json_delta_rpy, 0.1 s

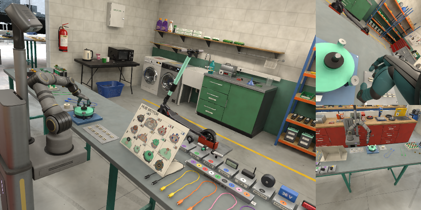R 383 331 123, 0 0 -100, 87 -49 0, 23, tips 13 15 91, 14 64 92, 5 37 62. Base. Camera -396 -1057 773, 71 62 -34, 69 -71 15

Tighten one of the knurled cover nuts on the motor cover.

{"arm": {"position": {"x": -0.7, "y": -0.9, "z": -0.2}, "rotation": {"roll": -0.1, "pitch": 0.0, "yaw": 7.1}}}
